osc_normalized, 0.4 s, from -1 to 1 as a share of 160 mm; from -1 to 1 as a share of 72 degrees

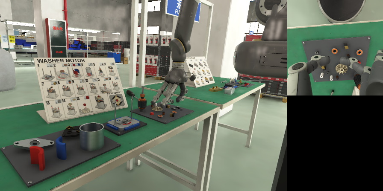R 403 -257 62, 0 0 -100, 44 90 0, 26, tips 0 -26 158, 30 124 158, 0 23 160, -30 124 158. Base. Camera 184 688 328, 37 -90 -24, -92 -39 5

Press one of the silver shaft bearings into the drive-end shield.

[0.005, 0.004, -0.135, 0.000, 0.000, 0.000, 0.66, 0.000, 0.000, 0.000, 0.000, 0.000, 0.000, 0.000, 0.000, 0.000, 0.000, 0.000, 0.000, 0.000, 0.000, 0.000]
